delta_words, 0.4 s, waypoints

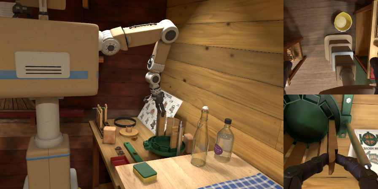R 147 447 1265, 30 94 15, -37 -3 93, 4, tips 0 -9 145, 0 12 146. L -658 24 1305, 0 100 0, 94 0 33, 126, tips 0 75 146, 0 -74 147. Base. Camera 1476, 2 25 97, 100 -6 0

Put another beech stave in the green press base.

R left 1 down 10 near 1 tipright 1 close 4t500519490i500470483 L right 0 tipaway 0 B500500500
